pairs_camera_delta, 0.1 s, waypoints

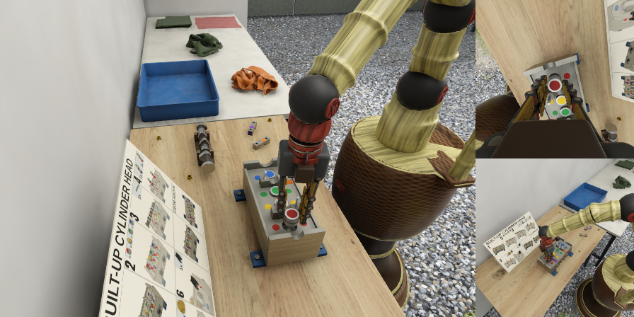R 124 118 677, -1 78 62, -100 -5 4, 34. Base. Camera 659, 1 -78 -63

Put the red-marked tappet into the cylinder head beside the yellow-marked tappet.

position x=+0 y=+9 z=+8 rotation rx=+0.0 ry=+0.0 rz=+0.2 grip=-33 | base forward=+0 left=+0 turn_left=+0.0
